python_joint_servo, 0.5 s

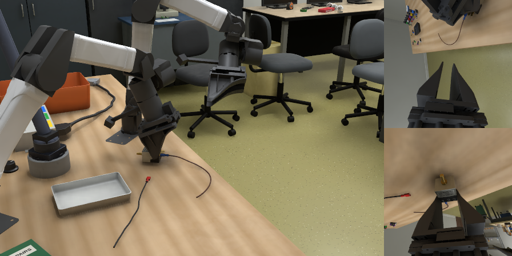R joints 73 43 67 57 109 53, 222 152 825, 37 11 -92, -30 95 -1, 34. L joints -25 7 107 74 40 -6, 322 281 941, 24 -74 -63, -29 57 -77, 22. Camera 743 -755 1332, -38 84 -39, 91 41 0
right.servo_j([1.272, 0.746, 1.175, 0.996, 1.902, 0.931])
right.gripper.move(0.034)
left.servo_j([-0.440, 0.131, 1.876, 1.295, 0.693, -0.102])
left.gripper.move(0.022)

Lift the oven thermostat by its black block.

right.servo_j([1.215, 0.628, 1.198, 0.994, 1.748, 0.838])
right.gripper.move(0.024)
left.servo_j([-0.412, -0.010, 2.041, 1.305, 0.601, -0.017])
